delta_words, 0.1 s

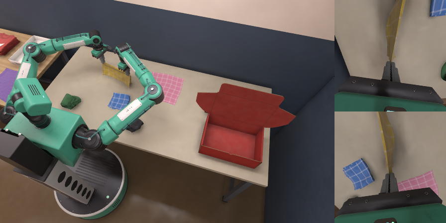R -265 1072 1006, -1 100 0, 51 1 86, 2. L -460 1073 1124, 0 100 -1, -52 -1 -86, 2. Base. Camera 2019, 1 84 54, 100 -1 0

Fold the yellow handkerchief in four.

R left 7 up 16 near 2 cw 1 open 1 L left 3 up 16 away 3 cw 2 open 1 B500500500
